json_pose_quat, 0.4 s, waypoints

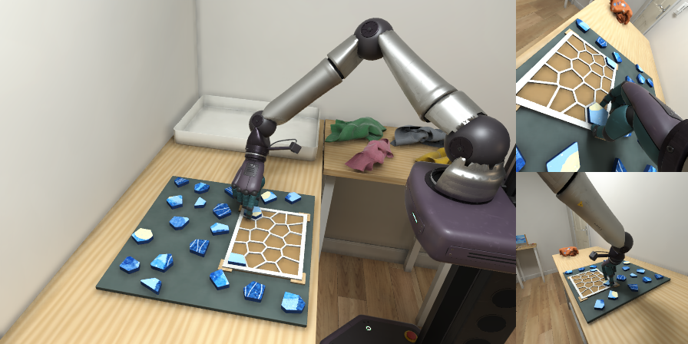R 526 -57 35, -1 -1 -100, 12 99 -1, 25, tips 14 18 125, 15 73 126, 7 43 67, -10 41 60, -21 40 55. Base. Camera 401 736 659, 12 -84 -53, -98 -18 5
{"arm": {"position": [0.526, -0.057, 0.035], "rotation": [0.004, -0.059, -0.998, 0.003], "gripper": 0.025, "thumb": [0.014, 0.018, 0.125], "index": [0.015, 0.073, 0.126], "middle": [0.007, 0.043, 0.067], "ring": [-0.010, 0.041, 0.060], "little": [-0.021, 0.040, 0.055]}, "base": [0.000, 0.000, 0.000]}

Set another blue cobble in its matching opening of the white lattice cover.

{"arm": {"position": [0.527, -0.057, 0.050], "rotation": [0.004, -0.061, -0.998, 0.003], "gripper": 0.035, "thumb": [0.015, 0.012, 0.125], "index": [0.015, 0.081, 0.126], "middle": [0.007, 0.043, 0.073], "ring": [-0.010, 0.041, 0.064], "little": [-0.021, 0.039, 0.059]}}
